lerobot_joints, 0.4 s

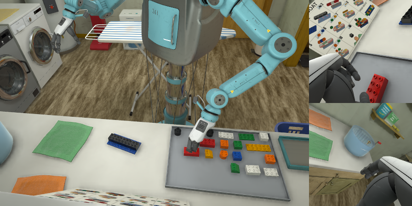R joints 30 45 -18 116 38 -89 30, 476 -308 282, 0 0 -100, 100 0 0, 96, tips 15 -12 123, 21 106 124, 4 106 125. L joints -10 64 -24 102 20 -37 57, 366 436 56, 1 0 -100, -98 -19 -1, 18, tips 17 -24 106, 17 -70 108, 6 -44 74. Torso joints 508. Base. Camera 823 729 794, -48 -56 -68, -73 68 -5
{"right_j1.pos": 29.7, "right_j2.pos": 45.1, "right_j3.pos": -17.9, "right_j4.pos": 115.8, "right_j5.pos": 38.4, "right_j6.pos": -89.0, "right_j7.pos": 30.2, "right_grip.pos": 100, "right_thumb_x.pos": 15.0, "right_thumb_y.pos": -12.0, "right_thumb_z.pos": 123.1, "right_index_x.pos": 21.2, "right_index_y.pos": 105.6, "right_index_z.pos": 124.3, "right_middle_x.pos": 4.0, "right_middle_y.pos": 106.3, "right_middle_z.pos": 125.3, "left_j1.pos": -10.0, "left_j2.pos": 64.4, "left_j3.pos": -23.5, "left_j4.pos": 102.2, "left_j5.pos": 20.3, "left_j6.pos": -37.2, "left_j7.pos": 56.9, "left_grip.pos": 18, "left_thumb_x.pos": 16.8, "left_thumb_y.pos": -24.2, "left_thumb_z.pos": 106.2, "left_index_x.pos": 17.4, "left_index_y.pos": -69.8, "left_index_z.pos": 107.9, "left_middle_x.pos": 6.4, "left_middle_y.pos": -44.0, "left_middle_z.pos": 74.2, "t1.pos": 508.0, "forward.pos": 0.0, "left.pos": 0.0, "turn_left.pos": 0.0}

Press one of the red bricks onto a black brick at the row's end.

{"right_j1.pos": 29.7, "right_j2.pos": 45.1, "right_j3.pos": -17.9, "right_j4.pos": 115.8, "right_j5.pos": 38.4, "right_j6.pos": -89.0, "right_j7.pos": 30.2, "right_grip.pos": 100, "right_thumb_x.pos": 15.0, "right_thumb_y.pos": -12.0, "right_thumb_z.pos": 123.1, "right_index_x.pos": 21.2, "right_index_y.pos": 105.6, "right_index_z.pos": 124.3, "right_middle_x.pos": 4.0, "right_middle_y.pos": 106.3, "right_middle_z.pos": 125.3, "left_j1.pos": -9.3, "left_j2.pos": 62.1, "left_j3.pos": -24.3, "left_j4.pos": 99.9, "left_j5.pos": 19.1, "left_j6.pos": -36.4, "left_j7.pos": 56.1, "left_grip.pos": 18, "left_thumb_x.pos": 17.5, "left_thumb_y.pos": -24.1, "left_thumb_z.pos": 106.2, "left_index_x.pos": 17.5, "left_index_y.pos": -69.3, "left_index_z.pos": 107.8, "left_middle_x.pos": 6.5, "left_middle_y.pos": -44.1, "left_middle_z.pos": 73.6, "t1.pos": 508.0, "forward.pos": -0.1, "left.pos": 0.1, "turn_left.pos": 0.0}
